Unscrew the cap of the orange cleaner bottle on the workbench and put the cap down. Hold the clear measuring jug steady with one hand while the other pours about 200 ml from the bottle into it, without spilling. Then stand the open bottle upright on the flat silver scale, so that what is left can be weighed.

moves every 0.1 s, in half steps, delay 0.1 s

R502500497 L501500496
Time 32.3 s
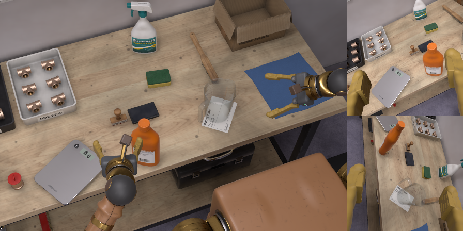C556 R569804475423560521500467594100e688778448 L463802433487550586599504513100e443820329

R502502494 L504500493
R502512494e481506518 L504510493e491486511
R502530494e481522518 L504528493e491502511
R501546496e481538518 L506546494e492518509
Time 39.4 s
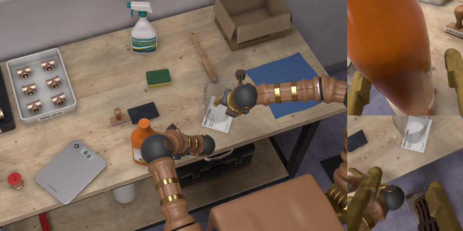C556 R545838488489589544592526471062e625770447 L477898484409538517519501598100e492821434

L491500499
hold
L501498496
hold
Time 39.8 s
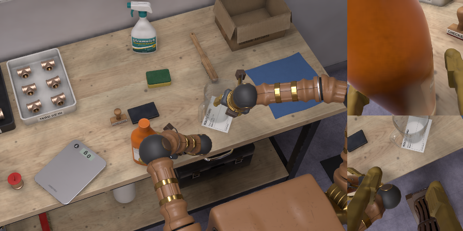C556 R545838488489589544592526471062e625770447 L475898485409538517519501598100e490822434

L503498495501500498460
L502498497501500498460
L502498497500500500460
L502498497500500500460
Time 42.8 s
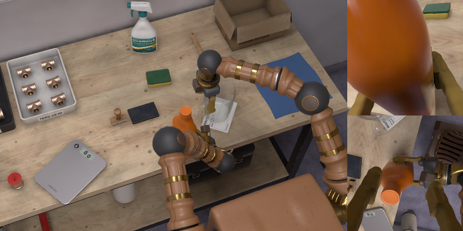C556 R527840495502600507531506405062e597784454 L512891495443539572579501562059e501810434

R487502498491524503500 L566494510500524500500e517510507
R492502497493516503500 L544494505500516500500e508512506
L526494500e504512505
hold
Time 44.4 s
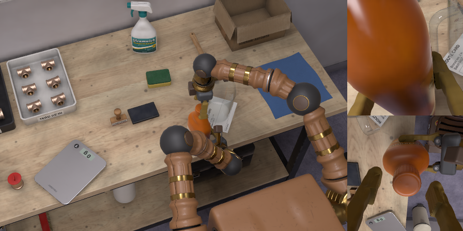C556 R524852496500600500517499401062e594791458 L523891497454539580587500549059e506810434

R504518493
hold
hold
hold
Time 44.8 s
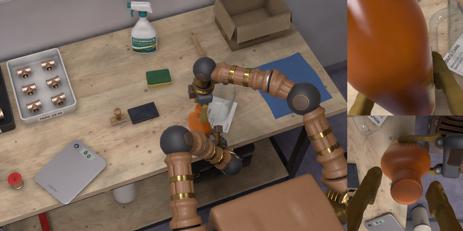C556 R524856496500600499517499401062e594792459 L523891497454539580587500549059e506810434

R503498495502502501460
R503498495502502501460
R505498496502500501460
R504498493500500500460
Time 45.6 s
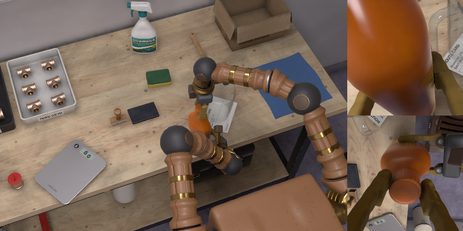C556 R524856496499600500516500401037e594791459 L523891497454539580587501549059e506810434

hold
hold
hold
hold
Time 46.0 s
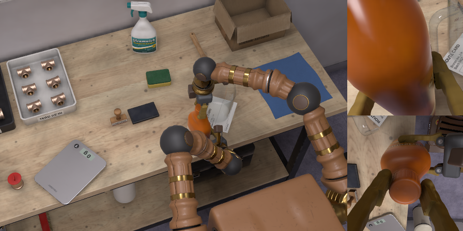C556 R524856496500600499516500401037e594792459 L523891497454539580587501549059e506810434

R506498494502472501500
R506498494502442501500
R506498494501406498500
R506498494501380498500
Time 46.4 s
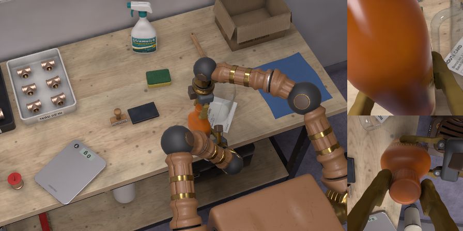C556 R524856496499600500533500406037e595792460 L523891497452538579586501552059e506810434

R503500495501366498500
R503498495502362501500 L502496494500504500500
R505498496502364501500
R506498494502364501500
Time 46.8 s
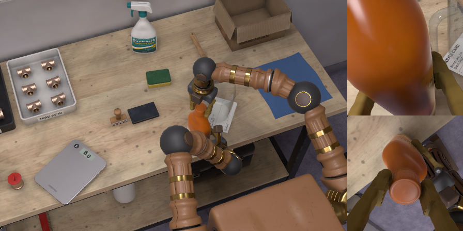C556 R524856496500600500590500456037e596795463 L523891497455539580587500549059e506810434

R503500495502364501500
R503500495502364501500
R503500495502364501500
R504498493502364501500
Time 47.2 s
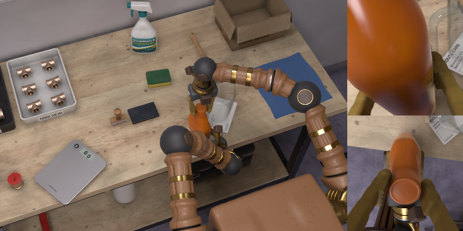C556 R524856496500600500594501534037e597799466 L523891497455539580587500549059e506810434

R504498493502364501500
R504500493503364499500
R503500495503364499500
R503500495503364499500
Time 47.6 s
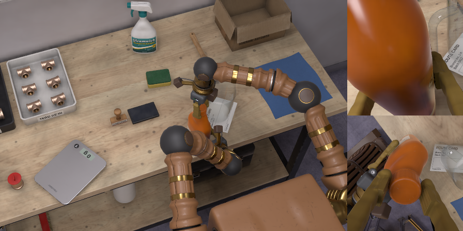C556 R524856496499600499541501591037e598802468 L523891497455539580587500549059e506810434

R503500495503364499500
R503500495503364499500 L502494494
R503500495503364499500
R503500495503364502500
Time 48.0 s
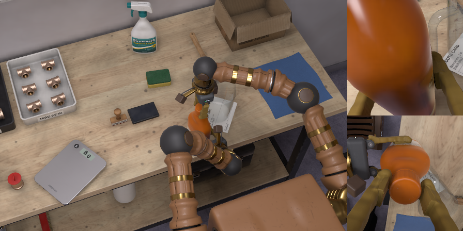C556 R524855496500600499462501593037e598805470 L523891497455539580587500549059e506810434

R503500495503364502500
R503500495503364502500
R503500495503364502500
R503502495503364502500
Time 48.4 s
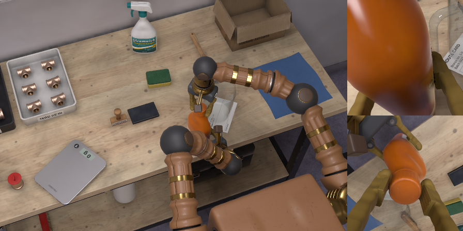C556 R524855496500600499407501537037e598808471 L523891497454539580587501549059e506810434

R503502495503364502500
R504502493502366501500
R503500492502380501500
R503498492500402500500
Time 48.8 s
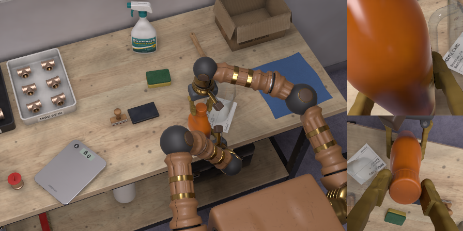C556 R524855496500600500409500460037e598810472 L523891497454539580587501549059e506810434

R503490492500438500500
R503480492
hold
R503486492
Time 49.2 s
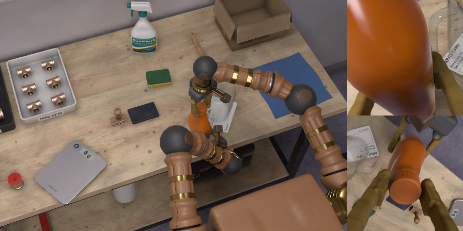C556 R524854496500600500428500430037e598810472 L523891497455539580587500549059e506810434

hold
hold
R504498493
hold
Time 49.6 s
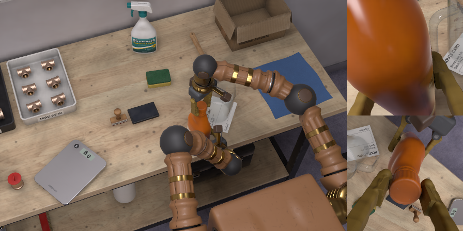C556 R524853496500600500428500430037e597810471 L523891497455539580587500549059e505810434

R506496494
R506488494
R516480501500506500500
R531474511500514500500
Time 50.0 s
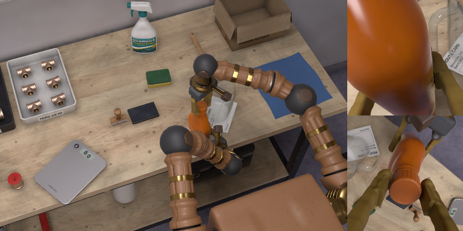C556 R524852496500600500428500430037e597809471 L523891497455539580587501549059e506810434

R555478526502528501500
R578486542502540501500
R593502552500550500500
R600518556498556499500
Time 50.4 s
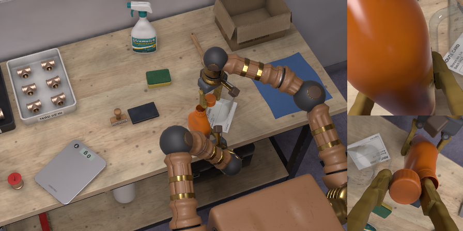C556 R533849502499600500417500444037e604808473 L523891497455539580587500549059e505810434

R601534554498560499500
R596546554500560500500
R591558551500560500500
R585570546500560500500
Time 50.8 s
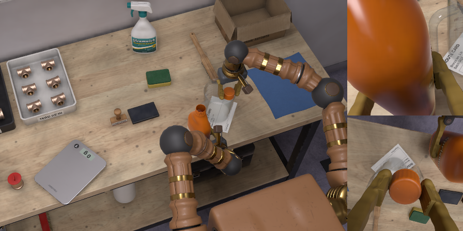C556 R550855512500600500403500475037e618810477 L523891497455539580587500549059e505810434

R580582543500560500500
R573590538500560500500
R568600535500558500500
R561606531500556500500
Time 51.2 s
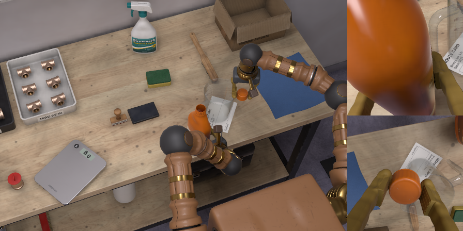C556 R563869520499600500401499511037e630816480 L523891497455539580587500549059e505810434

R553612525500554500500
R548616522501554498500
R540620519501550498500
R535620516502548501500
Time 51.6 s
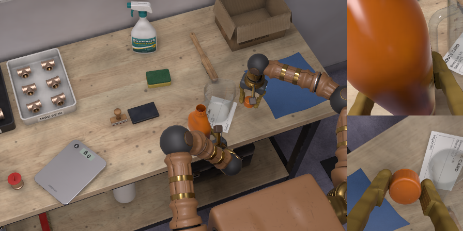C556 R572889526500600499409500542037e637824482 L523891497455539580587500549059e505810434

R528614512502542501500
R524604507502534501500
R518588502502524501500
R510570499502514501500
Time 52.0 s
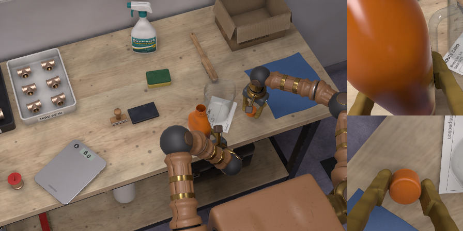C556 R576909529500600499422500563037e638833483 L523891497455539580587500549059e505810434

R507552497500508500500
R504538493
R502526494
R502516494
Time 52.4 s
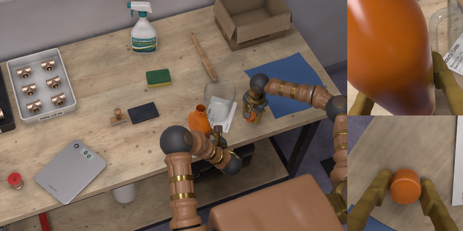C556 R577918529500600499425500567037e637839483 L523891497455539580587500549059e505810434

R502508494
R502502494503500499500
R502502494502500501512
hold
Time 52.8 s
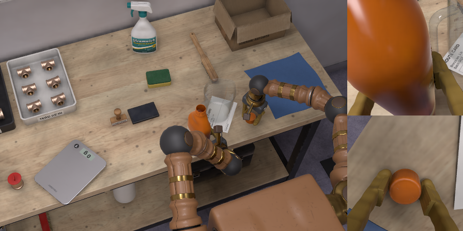C556 R577920529500600500425500567037e637840483 L523891497455539580587500549059e506810434

R503500495500500500500
R504500493
hold
hold
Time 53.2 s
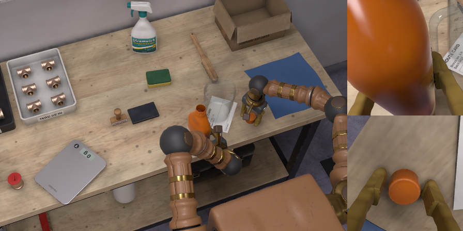C556 R577920529500600500425500567049e637840483 L523891497455539580587500549059e506810434

R504490493
R504476493
R501454498498504506500
R495434504496508509500
R490420512492516519500
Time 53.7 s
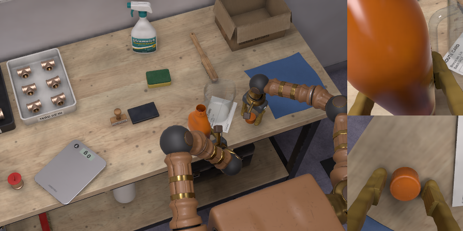C556 R577917529499600500426500567050e637838483 L523891497455539580587500549059e506810434

R483412518491522525500 L501494496
R478412522486528532500 L498494499501500503500
R475416524484532535500 L493492503
R472422525485534538500 L483490511499502504500
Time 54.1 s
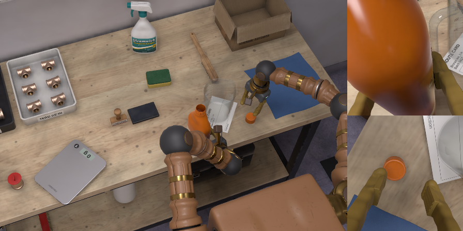C556 R574903533486599495434494575050e640835482 L523891497455539580587501549059e505810434

R471428526485534538500 L472488520498504506500
R469434525485532538500 L462486528496506509500
R467438524485532538500 L454484534494508513500
R464444522485534538500 L449482538494508513500
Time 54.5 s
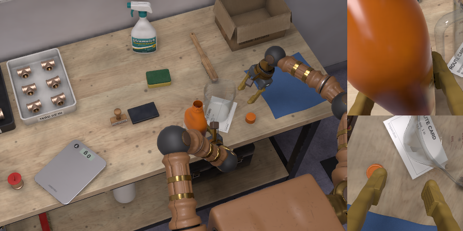C556 R569891538463592491453490587050e640834482 L519890501455538581588504547059e503809433

R463450519485534538500 L445480540494508513500
R462456518485534538500 L445480540496508514500e478506497
R462460518485532538500 L445480540496508514500e481508500
R459466519485532538500 L448482540496508514500e484512502
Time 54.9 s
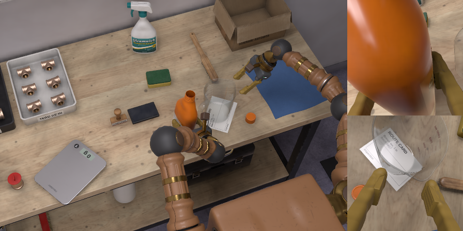C556 R562882543442581492473490596050e640836482 L509888509456538581589513543059e499807432

R459472519486534539500 L449482538494508513500
R461478515486532536500 L454482534494506513500
R468482512488528533500 L461482527495506511500
R477486509492522523500 L473486518
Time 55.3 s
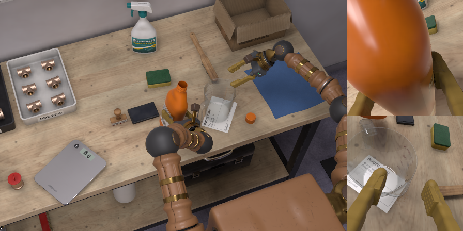C556 R554878548424565498494496600050e641840482 L500886517457538582590522538059e496805430

R483490503496516517500 L483488511499502504500
L491492503
R497494493499504504500 L497492498501500503500
hold
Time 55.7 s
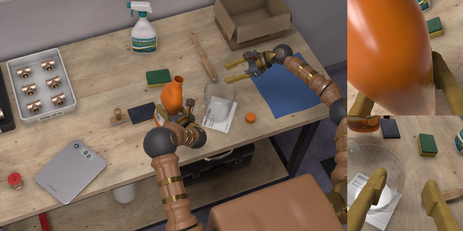C556 R551877551418556504505500600050e641843482 L496885520457537582590525536059e494805430

L502494494
hold
R502496487
hold
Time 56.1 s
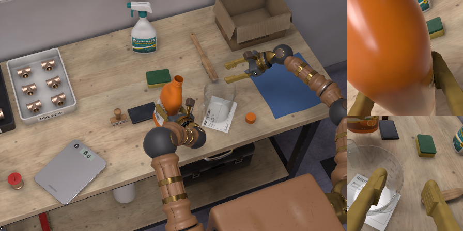C556 R551876551417556504505500600050e641843482 L496885520457537582590526536059e494805430

hold
hold
hold
L503492492
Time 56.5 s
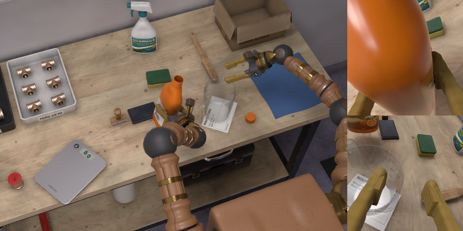C556 R551876551417556504505500600050e641843482 L496885520457537582590526536059e494805430

hold
hold
hold
hold
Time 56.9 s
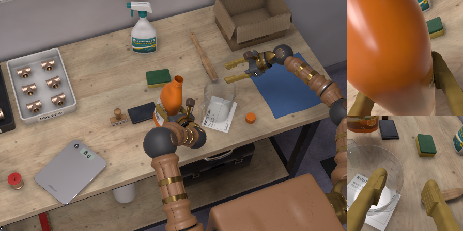C556 R551876551417556504505500600050e641843482 L496885520457537582590526536059e494805430

R496500488 L502496494499500504500
R492504487 L503500495497500508500
R486516486 L504504493496500514500
R479526484 L504506493492500519500
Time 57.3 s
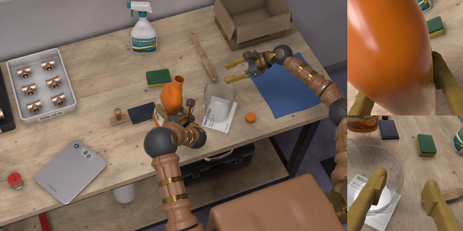C556 R550877551417556504505500600050e640843482 L496885520456537582589528536059e495805430

R475536483502498501500 L506508492490500527500
R471538483 L506508494487500530500
R475536483 L506508494488500533500
R479530481 L508504496488500533500
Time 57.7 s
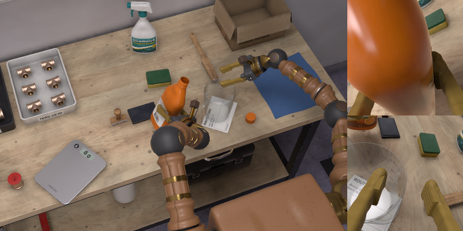C556 R546883551417555504505500600050e637846482 L496887520451535580585542533059e500807432

R488518482 L508502496489498531500
R490510482 L508500496490500527500
L508498496491500521500e509540515
L506496494495500516500e494540513
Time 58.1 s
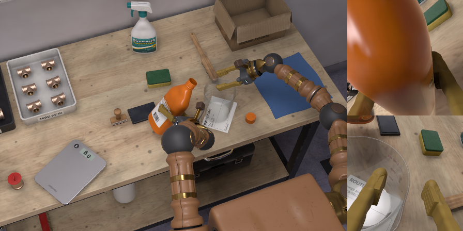C556 R544888551417555505506500600050e634849482 L497889520445531577575559530059e508809434

Le488536511
R497492479500496500460 L502494494
R497492479500496500460
R495492478500496500460
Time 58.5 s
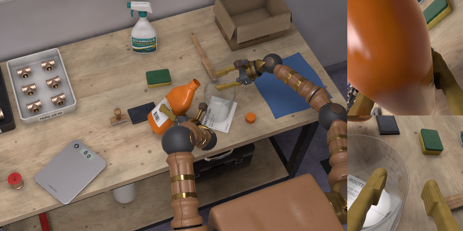C556 R544888551417556505506500600046e634849482 L498889520443529576571564528059e507811435

R494492477502496501469
hold
hold
hold
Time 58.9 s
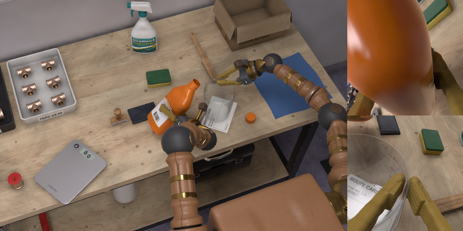C556 R544889551417555504505500600003e633849482 L498889520443529577571564528059e507811435

hold
hold
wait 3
L502494497497500508500
L504494498493500514500
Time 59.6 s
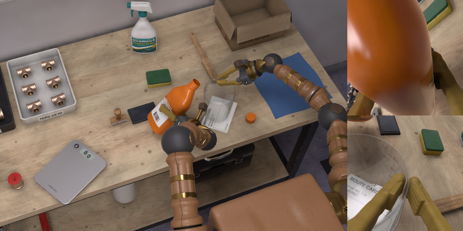C556 R544889551417555504505500600002e633849482 L498889520443530577571564528059e507811435

L510496499491500525500e516544515
L519496500489500531500e517554518
L525486502486500536500e513552516
L527472503485500538500e512546515
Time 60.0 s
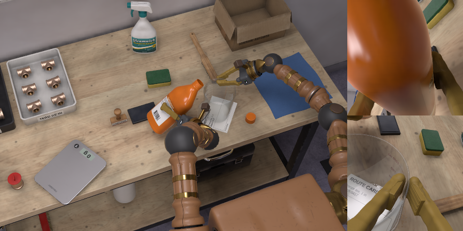C556 R544889551417555504505500600002e633849482 L499889521439526575563574525059e510814436

L524460504485500541500e511540512
L519456500485500541500e507538512
L508462496485500541500e499536509
L497468493485500538500e492536509
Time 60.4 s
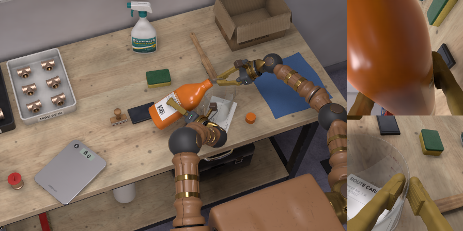C556 R544888551417555504505500600002e633849482 L503885522434518573543588517059e512817437

L492474490487500534500e485540509
L494478491490500529500e483540508
L496480492492500523500e492536509
L497482493493500517500e499530509
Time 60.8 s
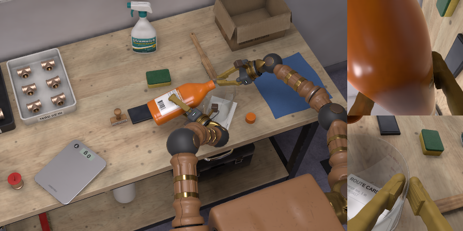C556 R544888551417555504505500600002e633849482 L502881522431510572524597509059e510819438

L499486494496500514500
L502488494496500509500
L502490494497500508500
L502490494498500506500e496530507
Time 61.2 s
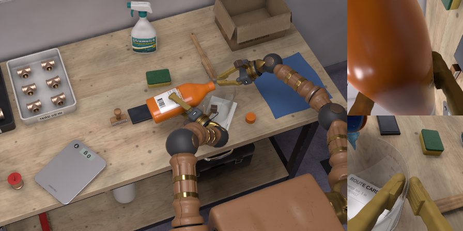C556 R544888551417555504505500600002e633849482 L501879522430506572514599506059e510819438

hold
hold
hold
hold
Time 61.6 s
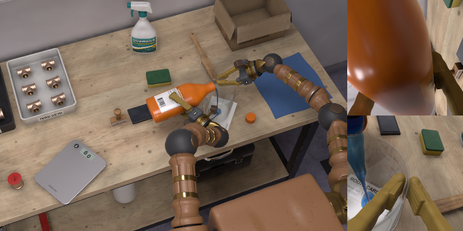C556 R544888551417555504505500600002e633849482 L501879522430505571512599505059e509820438

hold
hold
hold
hold
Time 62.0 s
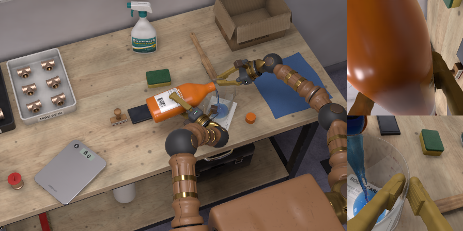C556 R544888551417555504505500600002e633849482 L501879522430505571512599505059e509820438

hold
hold
hold
L502490494498500503500
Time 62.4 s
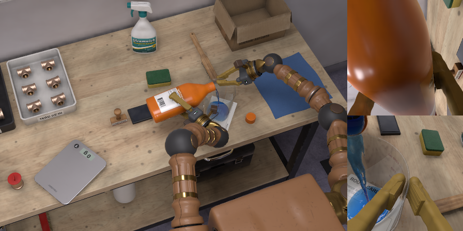C556 R544888551417555504505500600002e633849482 L501879522430505571512599505059e509820438

L502488494498500506500
hold
hold
hold
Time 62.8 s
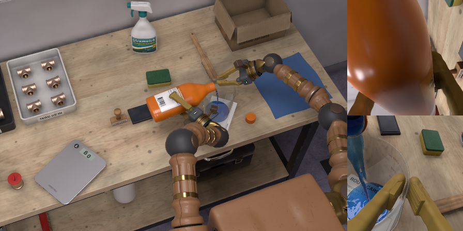C556 R544888551417555504505500600002e633849482 L501878522430504571510599504059e510819438

L501494496499500502500
hold
hold
hold
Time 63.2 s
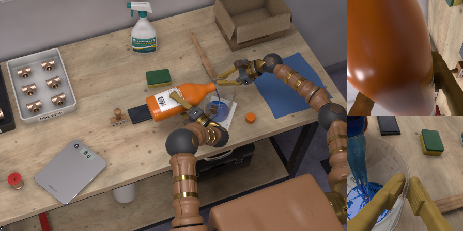C556 R544888551417555504505500600002e633849482 L501878522430504571509600503059e510819438

L502494494
hold
hold
hold
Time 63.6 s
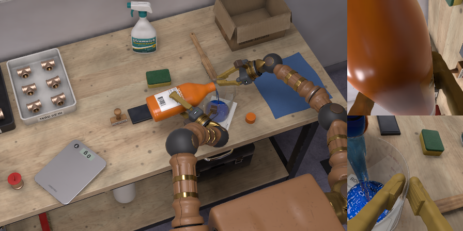C556 R544888551417555504505500600002e633849482 L501878522430504572509600503059e510819438

hold
hold
hold
L502492494501500503500
